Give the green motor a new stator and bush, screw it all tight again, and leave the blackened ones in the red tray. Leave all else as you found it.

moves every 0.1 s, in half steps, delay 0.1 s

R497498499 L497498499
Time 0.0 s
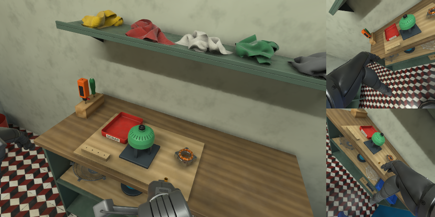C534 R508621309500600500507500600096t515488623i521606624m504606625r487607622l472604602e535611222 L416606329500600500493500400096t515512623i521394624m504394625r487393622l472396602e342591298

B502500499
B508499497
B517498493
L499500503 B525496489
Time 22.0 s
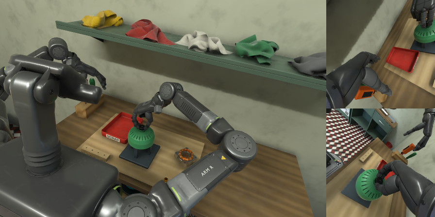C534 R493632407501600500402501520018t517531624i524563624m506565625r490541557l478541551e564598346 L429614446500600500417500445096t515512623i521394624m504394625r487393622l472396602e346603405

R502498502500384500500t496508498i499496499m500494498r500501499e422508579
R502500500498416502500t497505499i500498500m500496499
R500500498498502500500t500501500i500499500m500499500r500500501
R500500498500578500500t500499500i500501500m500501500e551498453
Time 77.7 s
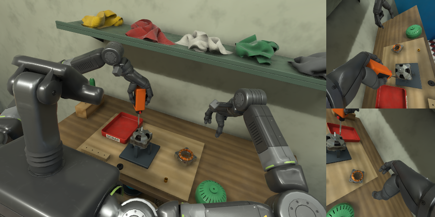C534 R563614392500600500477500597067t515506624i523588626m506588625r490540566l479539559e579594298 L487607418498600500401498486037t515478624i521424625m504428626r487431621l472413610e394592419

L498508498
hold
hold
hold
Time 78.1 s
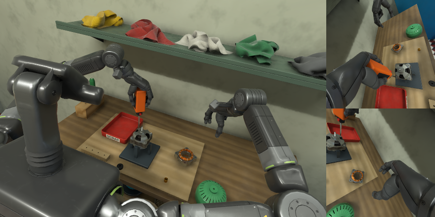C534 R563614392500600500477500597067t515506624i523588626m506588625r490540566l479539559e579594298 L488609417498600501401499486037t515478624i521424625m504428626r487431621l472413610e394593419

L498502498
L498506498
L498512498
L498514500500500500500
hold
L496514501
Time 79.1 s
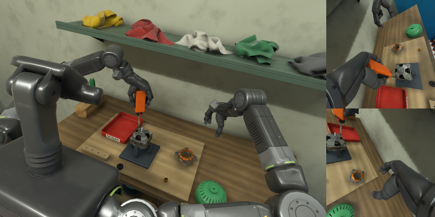C534 R563614392500600500477500597067t515506624i523588626m506588625r490540566l479539559e579594298 L488610417499600501401499486036t513477624i522424625m505427626r487430622l472413610e394594419

hold
Lr500504499
hold
L498514500
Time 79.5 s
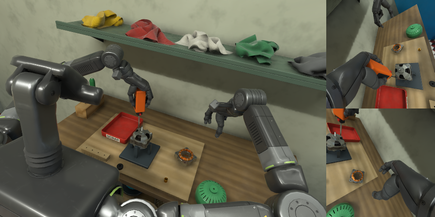C534 R563614392500600500477500597067t515506624i523588626m506588625r490540566l479539559e579594298 L488610417499600501401499486037t514478624i522424625m505428626r488431622l472413610e393594419

hold
hold
hold
hold
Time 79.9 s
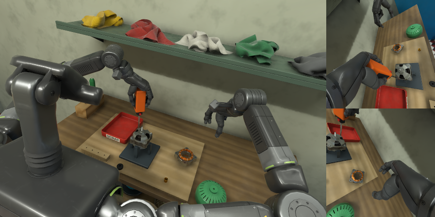C534 R563614392500600500477500597067t515506624i523588626m506588625r490540566l479539559e579594298 L488609417499600501401499486036t514478624i522424625m504428626r487431622l472413610e394594419

hold
hold
hold
hold
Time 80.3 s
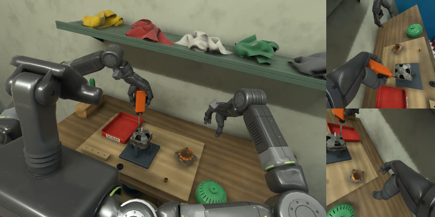C534 R563614392500600500477500597067t515506624i523588626m506588625r490540566l479539559e579594298 L488609417499600501401499486036t514478624i522424625m505428626r487431622l472413610e394594419

hold
hold
hold
hold
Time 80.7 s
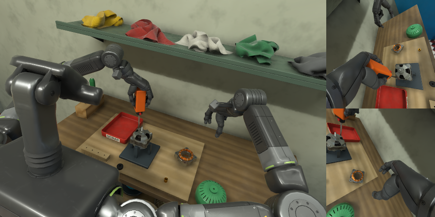C534 R563614392500600500477500597067t515506624i523588626m506588625r490540566l479539559e579594298 L488609417499600501401500486036t514478624i522424625m504428625r487431622l472413610e394594419

hold
hold
hold
hold
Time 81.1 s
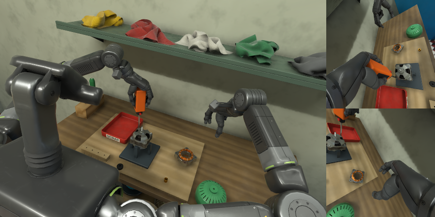C534 R563614392500600500477500597067t515506624i523588626m506588625r490540566l479539559e579594298 L488609417499600502401500486036t514478624i522424625m504428625r487431622l472413610e394594419

L496518501498498502500
L498512500498488502500
L498506500498476500500
L498500500500468500500e495478495
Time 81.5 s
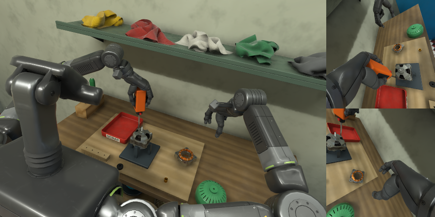C534 R563614392500600500477500597067t515506624i523588626m506588625r490540566l479539559e579594298 L488609417499600501402499482037t514478624i522424625m504428625r487431622l472413610e394593419

L498492498500466500500
L493476493
L487464484500498500500
L471468467500514500500
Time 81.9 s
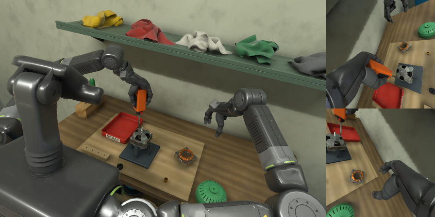C534 R563614393500600500477500597067t515506624i523588626m506588625r490540566l479539559e579594298 L488606417499600500407499463037t514478624i522424625m504428626r487431622l472413610e393588418

L461484451500524500500
L467494441500528500500
L484500440500526500500
L495510456500518500500
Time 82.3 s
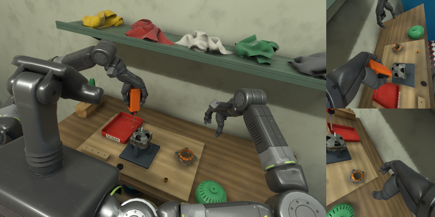C534 R563614392500600500477500597067t515506624i523588626m506588625r490540566l479539559e579594298 L482604407498600501402499479037t514478624i522424625m504428626r487431622l472413610e390589418

L499520474500510500500
L498514490
L495504497
hold
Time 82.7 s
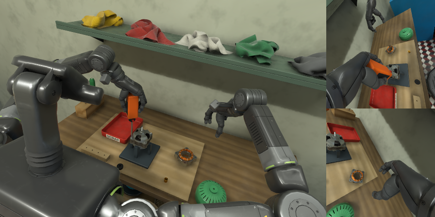C534 R563614392500600500477500597067t515506624i523588626m506588625r490540566l479539559e579594298 L482607402498600501401498486037t514478624i522424625m504428626r487431622l472413610e390591419

hold
hold
L498502500
L500506500
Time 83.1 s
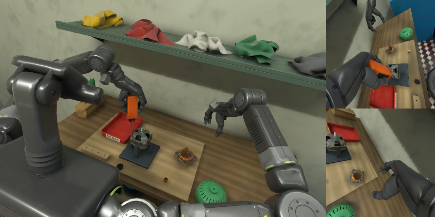C534 R563614392500600500477500597067t515506624i523588626m506588625r490540566l479539559e579594298 L482607402498600501401499485037t514478624i522424625m504428626r487431622l472413610e389591419

L498508500
L498506498
hold
hold
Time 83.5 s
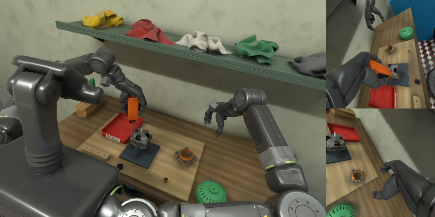C534 R563614393500600500477500597067t515506624i523588626m506588625r490540566l479539559e579594298 L482609402498600501401499485037t515478624i522424625m504428626r487431622l472413610e389592419

hold
L498502498
L498506498
L496510499e494506501
L496514501e494506501
L498514500498500500500t503460484e496504501
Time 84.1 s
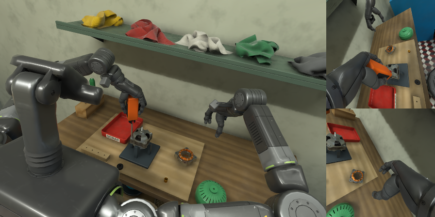C534 R563614392500600500477500597067t515506624i523588626m506588625r490540566l479539559e579593298 L482609402499600501401499485037t514478624i522424625m504428626r487431622l472413610e389592419

L498514500
hold
hold
hold
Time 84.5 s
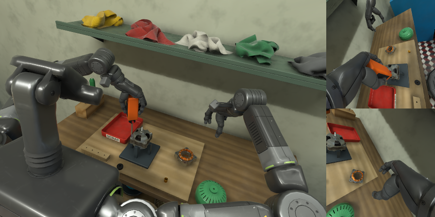C534 R563614392500600500477500597067t515506624i523588626m506588625r490540566l479539559e579594298 L482609402499600501401499485036t513478624i522424625m504428626r487430622l472413610e389592419

hold
hold
hold
hold
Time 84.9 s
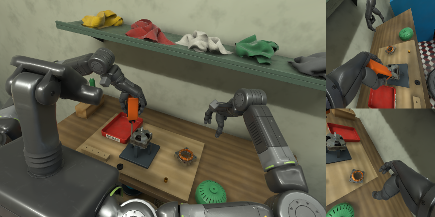C534 R563614392500600500477500597067t515506624i523588626m506588625r490540566l479539559e579594298 L482609402499600501401499485036t513478624i522424625m504428626r487430622l472413610e389592419

hold
hold
Lt506460484i499518496r501505499
hold
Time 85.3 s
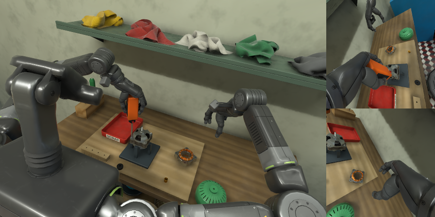C534 R563614392500600500477500597067t515506624i523588626m506588625r490540566l479539559e579594298 L482609402499600501401500485036t513478624i522424625m504428626r487430622l472413610e389592419

hold
hold
hold
hold
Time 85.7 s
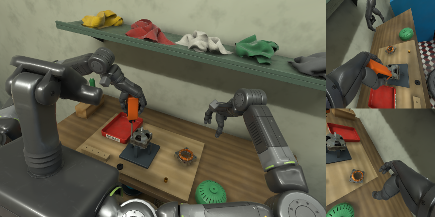C534 R563614392500600500477500597067t515506624i523588626m506588625r490540566l479539559e579594298 L482609402499600501401500485036t513478624i521424625m504428625r488431622l472413610e389592419

hold
hold
hold
hold
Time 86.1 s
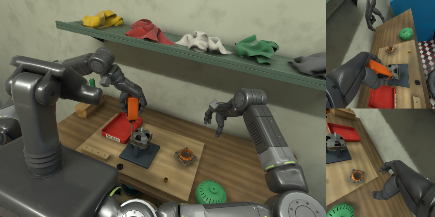C534 R563614392500600500477500597067t515506624i523588626m506588625r490540566l479539559e579594298 L482609402499600501401500485036t514478624i521424625m504428625r488431622l472413610e389592419

hold
hold
hold
hold
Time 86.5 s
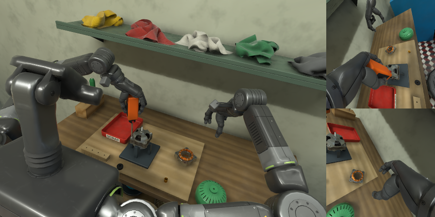C534 R563614392500600500477500597067t515506624i523588626m506588625r490540566l479539559e579594298 L482609402499600501401500485036t514478624i521424625m504428625r488431622l472413610e389592419

hold
L496518501498498502500
L496512501498488502500
L498506500498476502500
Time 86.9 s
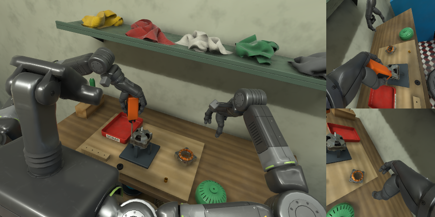C534 R563614392500600500477500597067t515506624i523588626m506588625r490540566l479539559e579594298 L482609402499600501401499484036t514478624i521424625m504428625r488431622l472413610e389591419

L498500500500468500500
L500492498500468500500
L503476493
L509464486500498500500
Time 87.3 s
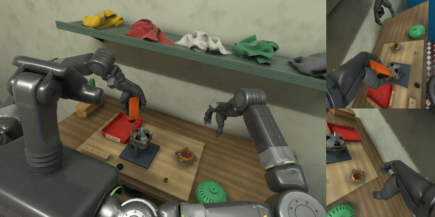C534 R563614393500600500477500597067t515506624i523588626m506588625r490540566l479539559e579594298 L482608402498600500407498464037t514478624i521424625m504428626r488431622l472413610e390588418

L527470472500514500500
L543486462500524500500i499519496r500503499
L556496472502528498500
L556500486502526498500
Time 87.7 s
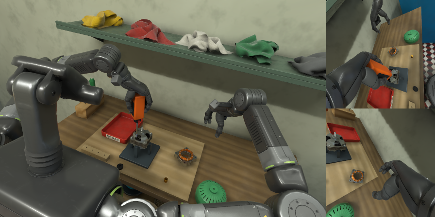C534 R563614392500600500477500597067t515506624i523588626m506588625r490540566l479539559e579594298 L489604397498600500403498475037t514477624i521424625m504428626r488431622l472413610e397585417

L540510496500518498500
L518518498
L504514499500504500500
hold
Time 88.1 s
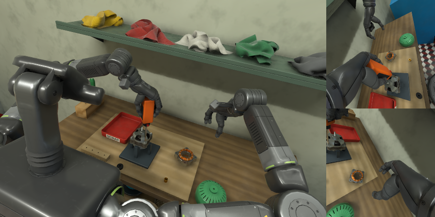C534 R563614393500600500477500597067t515506624i523588626m506588625r490540566l479539559e579594298 L497607396499600500401499485037t514477624i521424625m504428626r487431622l472413610e405587417

hold
hold
L496502501e498494498
L494506501500498500500
L494508499
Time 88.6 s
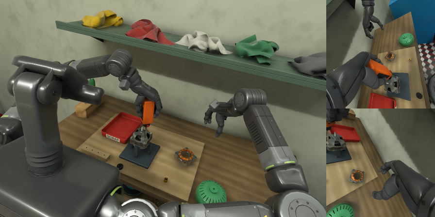C534 R563614392500600500477500597067t515506624i523588626m506588625r490540566l479539559e579594298 L497608396498600500401498486037t514477624i521424625m504428626r487431622l472413610e405588417

L496506499
L498502498
Lt503460484r500504499
hold
hold
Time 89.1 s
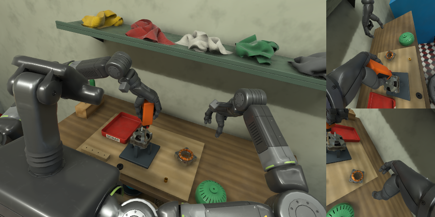C534 R563614392500600500477500597067t515506624i523588626m506588625r490540566l479539559e579594298 L497609396498600501401499485037t514477624i521424625m504428626r487431622l472413610e404588418

L498504498
L498508498
L496512499
L496514501
hold
L498514500
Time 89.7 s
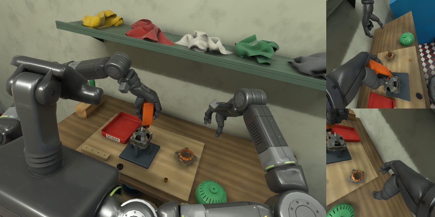C534 R563614392500600500477500597067t515506624i523588626m506588625r490540566l479539559e579594298 L497609396499600501401499485037t513477624i521424625m504427626r487430622l472413610e404588418

hold
hold
L496516501
hold
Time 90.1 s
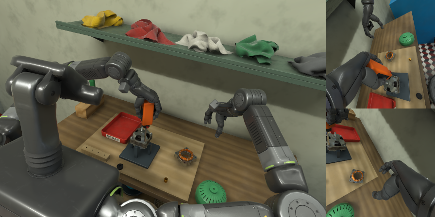C534 R563614392500600500477500597067t515506624i523588626m506588625r490540566l479539559e579594298 L497609396499600501401499485036t513477624i521424625m504427626r487430622l472413610e404588418

hold
hold
Lt506460484r501505499
hold
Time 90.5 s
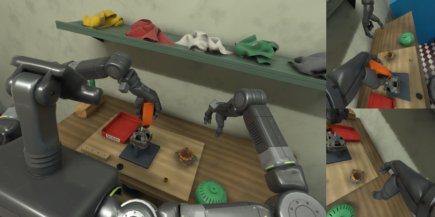C534 R563614392500600500477500597067t515506624i523588626m506588625r490540566l479539559e579594298 L497609396499600501401499485036t513477624i521424625m504427625r487430622l472413610e404588418

hold
hold
hold
hold
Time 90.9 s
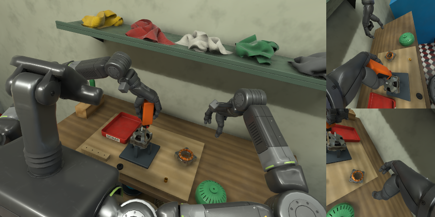C534 R563614392500600500477500597067t515506624i523588626m506588625r490540566l479539559e579594298 L497609396499600501401499485036t514478624i521424625m504428625r488431622l472413610e404588418

hold
hold
hold
hold
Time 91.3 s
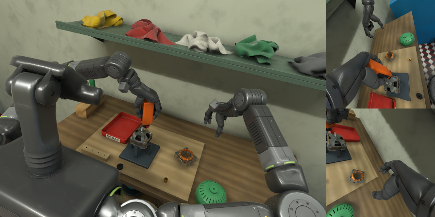C534 R563614392500600500477500597067t515506624i523588626m506588625r490540566l479539559e579594298 L497609396499600501401499485036t514478624i521424625m504428625r488431622l472413610e404588418

hold
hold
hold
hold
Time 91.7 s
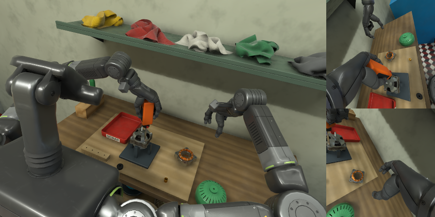C534 R563614392500600500477500597067t515506624i523588626m506588625r490540566l479539559e579594298 L497609396499600501401499485036t514478624i521424625m504428625r488431622l472413610e404588418

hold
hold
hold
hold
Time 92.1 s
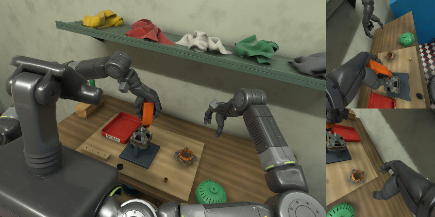C534 R563614392500600500477500597067t515506624i523588626m506588625r490540566l479539559e579594298 L497609396499600501401499485036t514478624i521424625m504428625r488431622l472413610e404588418

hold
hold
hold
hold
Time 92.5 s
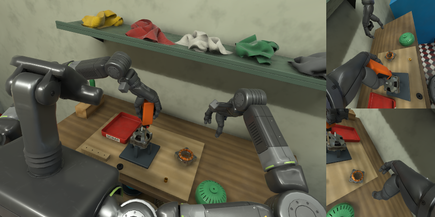C534 R563614392500600500477500597067t515506624i523588626m506588625r490540566l479539559e579594298 L497609396499600501401499485036t514478624i521424625m504428625r488431622l472413610e404588418

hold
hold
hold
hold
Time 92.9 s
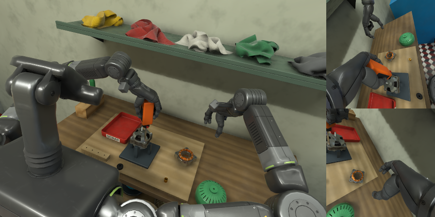C534 R563614392500600500477500597067t515506624i523588626m506588625r490540566l479539559e579594298 L497609396499600501401499485036t514478624i521424625m504428625r488431622l472413610e404588418

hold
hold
L498514500498488502500
L498506500498476502500
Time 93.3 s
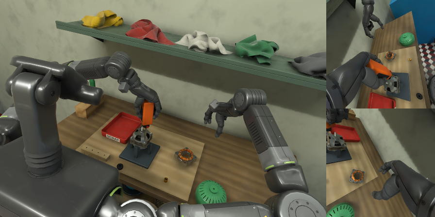C534 R563614392500600500477500597067t515506624i523588626m506588625r490540566l479539559e579594298 L497609396499600501401499485036t514478624i521424625m504428625r488431622l472413610e404588418

L498500500500468502500
R494496501 L498490500500466500500
R475490509498500502500 L498470498500476500500
R451482518498502509500 L496450499r500503499
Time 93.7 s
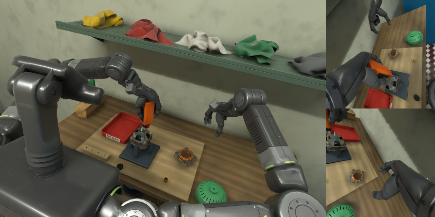C534 R563614393500600500477500597067t515506624i523588626m506588625r490540566l479539559e579594298 L497609397498600500406498466037t515478624i521424625m504428626r488431622l472413610e405584416

R425474532497504517500 L494444499502502498500
R410470541495506526500e490472549 L492454502505506495500
R401468547493506536500 L490472510510512488500
R398468548492508540500 L484490520512518479500
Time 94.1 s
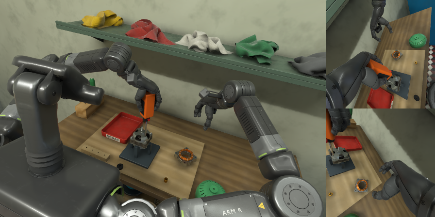C534 R549610399488599498479500598067t515506624i523588626m506588625r490540566l479539559e578590306 L497599397499600502407500464037t515477624i521424625m504428626r487431622l472413610e405579414

R396470548492508542500 L475506528516526470500
R398466548494508540500e483486555 L470510533519532463500
R399464547496508538500e480482551 L466512534518536459500
R405464544497506533500 L464510534516536458500
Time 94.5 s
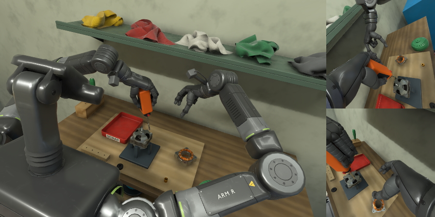C534 R525602410457590494485500599067t515506624i523588626m506588625r490540566l479539559e573585321 L493600404524596512405526485037t515478624i521424625m504428626r487431622l472413610e388594419

R419472535497504527500 L466510534512534459500
R434486526498504521500 L468512533508530462500
R451508512 L475508528506522470500
R464526501499500506500 L484504520504514479500e465542489
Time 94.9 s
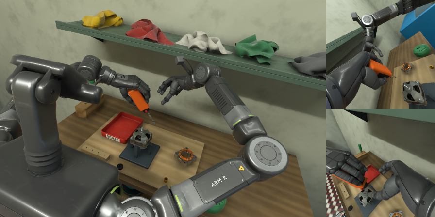C534 R510597417442581493488500599067t515506624i523588626m506588625r490540566l479539559e571584328 L488602410550586511414550507037t515478624i521424625m504428626r487431622l472413610e375609418

R470534494 L491500508502508489500e482518493
R474532493
R485520495 L500498498
hold
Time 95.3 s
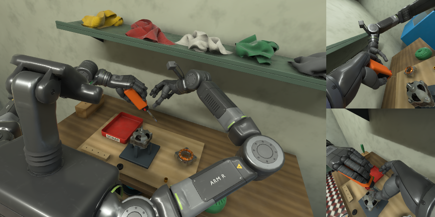C534 R503603417440580493488500599067t515506624i523588626m506588625r490540566l479539559e571586329 L486603413559580509420558514037t515478624i521424625m504428626r487431622l472413610e370615417

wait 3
Lt503460484
R500498498 L499496496
R502498498 L501496496
hold
